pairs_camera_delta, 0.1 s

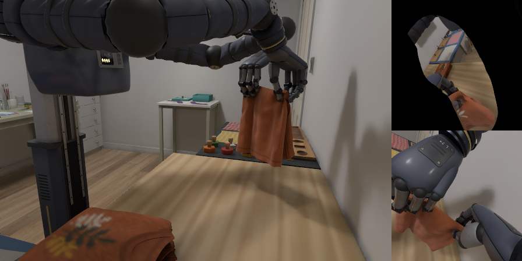R 228 -89 661, -1 97 23, 88 -10 46, 2, tips 13 43 122, 18 61 126, 3 60 125, -13 53 122, -27 55 110. L 171 -118 780, -1 97 24, 88 -10 46, 1, tips 17 -42 122, 19 -59 125, 4 -58 125, -12 -54 122, -28 -54 109. Base. Camera 355, 1 -97 -24

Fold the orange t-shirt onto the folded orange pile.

R: position x=+0 y=+0 z=+0 grip=-2 thumb thumb_x=+6 thumb_y=+27 thumb_z=-14 index index_x=+1 index_y=-21 index_z=-8 middle middle_x=+1 middle_y=-10 middle_z=-4 ring ring_x=+0 ring_y=+1 ring_z=+0 | L: position x=+0 y=+0 z=+0 grip=-1 thumb thumb_x=+2 thumb_y=-28 thumb_z=-15 index index_x=+0 index_y=+19 index_z=-8 middle middle_x=+1 middle_y=+10 middle_z=-5 ring ring_x=+0 ring_y=+1 ring_z=-1 little little_x=+0 little_y=+0 little_z=+0 | base forward=+0 left=+0 turn_left=-0.4
